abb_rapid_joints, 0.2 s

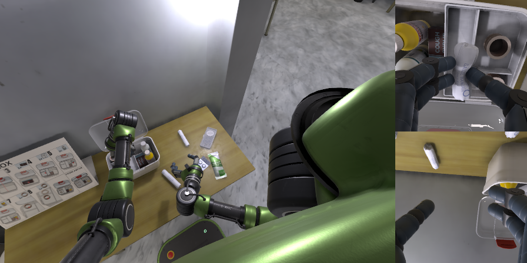R joints -45 -26 114 -70 -88 -29, 417 -150 172, 82 -3 -58, -7 99 -14, 63, tips 0 -41 146, 12 40 147, -12 40 147. L joints -24 28 68 -39 -110 -77, 591 64 163, 0 1 -100, 3 100 1, 11, tips 0 14 144, 12 -15 146, -12 -14 146. Torso joints 704. Base. Camera 93 -36 946, 47 -28 -84, -51 -86 0
T_ROB_R: MoveAbsJ [-44.8,-26.3,113.9,-69.7,-88.3,-28.8], vmax, fine, tool0;
T_ROB_R: g_MoveTo 63.3;
T_ROB_R: Set_thumb [0.0,-40.7,145.7];
T_ROB_R: Set_index [11.5,39.8,146.7];
T_ROB_R: Set_middle [-11.5,39.6,146.7];
T_ROB_L: MoveAbsJ [-24.2,28.5,68.2,-39.4,-109.6,-77.0], vmax, fine, tool0;
T_ROB_L: g_MoveTo 11.5;
T_ROB_L: Set_thumb [0.0,14.1,143.7];
T_ROB_L: Set_index [11.5,-14.6,145.9];
T_ROB_L: Set_middle [-11.5,-14.3,145.7];
Set_torso [703.9];
Set_base [0.0,0.0,0.0];

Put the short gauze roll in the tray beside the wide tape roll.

T_ROB_R: g_MoveTo 63.7;
T_ROB_R: Set_thumb [0.0,-40.3,145.8];
T_ROB_R: Set_index [11.5,40.3,146.7];
T_ROB_R: Set_middle [-11.5,39.9,146.7];
T_ROB_L: MoveAbsJ [-24.2,28.7,66.2,-38.9,-108.2,-75.8], vmax, fine, tool0;
T_ROB_L: g_MoveTo 0.0;
T_ROB_L: Set_thumb [0.0,8.8,141.8];
T_ROB_L: Set_index [11.5,-10.2,144.0];
T_ROB_L: Set_middle [-11.5,-9.5,144.1];
Set_base [-0.1,0.0,0.0];
